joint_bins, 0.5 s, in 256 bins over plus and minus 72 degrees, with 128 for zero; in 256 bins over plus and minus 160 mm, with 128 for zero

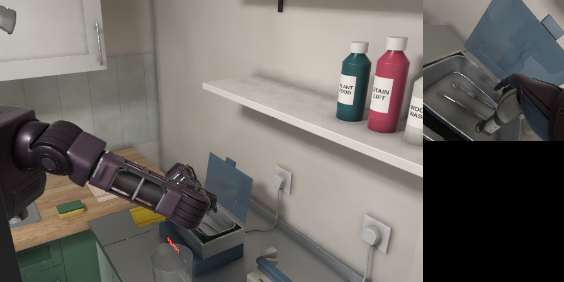R joints 18 60 -36 102 21 -73 81, 463 -383 136, 1 -1 -100, 72 -70 1, 49, tips 14 -2 104, 13 82 105, 6 37 62, -8 34 55, -18 33 50. Torso joints 916. Camera -605 -654 839, 90 21 -37, 22 -97 0

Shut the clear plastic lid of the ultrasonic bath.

129 146 138 149 121 132 125 165 127 127 128 128 129 128 128 128 128 128 128 128 128 128 128 128
